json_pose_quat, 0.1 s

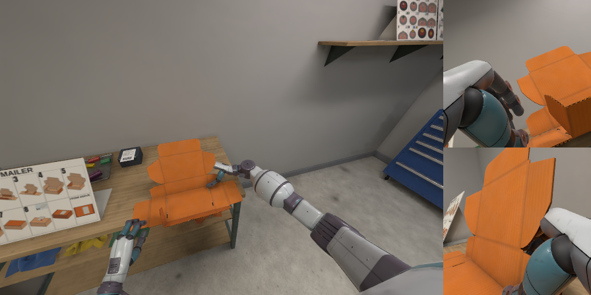R 722 -79 877, -13 80 -58, 74 47 48, 51, tips 22 23 153, 30 94 155, 6 95 154. L 506 215 903, 84 -24 -48, -50 0 -87, 24, tips 21 -36 153, 30 -80 155, 5 -81 154. Base. Head -15 37. Camera 148 -22 1532, 77 -21 -60, -26 -97 0
{"right": {"position": [0.722, -0.079, 0.877], "rotation": [0.238, -0.335, -0.825, -0.389], "gripper": 0.051, "thumb": [0.022, 0.023, 0.153], "index": [0.030, 0.094, 0.155], "middle": [0.006, 0.095, 0.154]}, "left": {"position": [0.506, 0.215, 0.903], "rotation": [0.276, -0.564, 0.652, -0.426], "gripper": 0.024, "thumb": [0.021, -0.036, 0.153], "index": [0.030, -0.080, 0.155], "middle": [0.005, -0.081, 0.154]}, "base": [0.000, 0.000, 0.000], "head": [-0.263, 0.645]}

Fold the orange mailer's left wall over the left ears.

{"right": {"position": [0.721, -0.077, 0.871], "rotation": [0.232, -0.333, -0.827, -0.389], "gripper": 0.064, "thumb": [0.012, 0.010, 0.153]}, "left": {"position": [0.511, 0.212, 0.923], "rotation": [0.251, -0.584, 0.662, -0.397], "gripper": 0.025}}
